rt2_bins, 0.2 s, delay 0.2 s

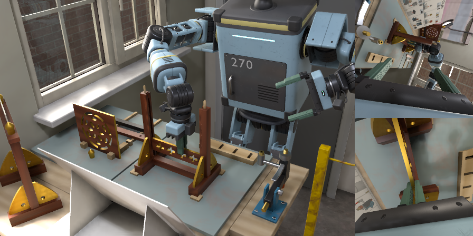R 542 -58 125, 0 0 -100, -100 0 0, 7. L 392 234 313, 38 -83 -40, 16 -37 92, 110. Base. Camera 1386 527 824, -71 -50 -49, -56 83 -5

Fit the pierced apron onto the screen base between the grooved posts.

0 128 128 121 128 128 128 254 128 128 128 128 128 128 0 128 128 128
